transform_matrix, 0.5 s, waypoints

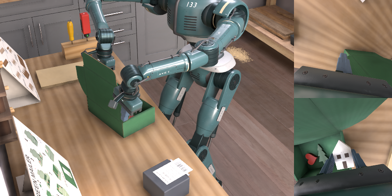R 507 -98 927, 16 -2 -99, -8 -100 1, 51. L 631 202 957, -1 -27 -96, -5 -96 27, 0. Base. Camera 1399 1190 1877, -55 -62 -56, -73 68 -2
right matrix: 0.984 -0.076 0.161 0.507 -0.074 -0.997 -0.021 -0.098 0.162 0.009 -0.987 0.927; gripper: 0.051
left matrix: 0.999 -0.049 -0.013 0.631 -0.051 -0.962 -0.268 0.202 0.001 0.268 -0.963 0.957; gripper: 0.000
base: 0.000 0.000 0.000

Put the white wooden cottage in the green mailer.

right matrix: 0.984 -0.050 0.171 0.523 -0.049 -0.999 -0.010 -0.046 0.172 0.001 -0.985 0.835; gripper: 0.038
left matrix: 0.999 -0.048 -0.014 0.630 -0.050 -0.962 -0.267 0.202 -0.001 0.267 -0.964 0.957
